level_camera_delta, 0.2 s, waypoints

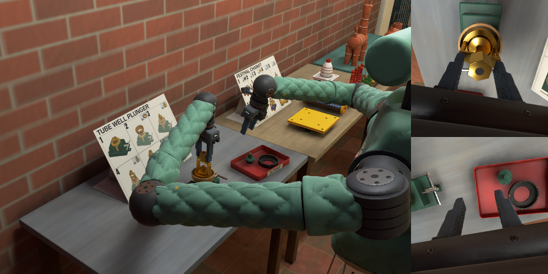R 187 805 1556, -22 96 19, 65 0 76, 45. L 14 836 1393, 0 100 0, -68 0 73, 45. Camera 1008, 1 48 88, 100 -2 0

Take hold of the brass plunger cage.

R500500500 L500501500500500500460
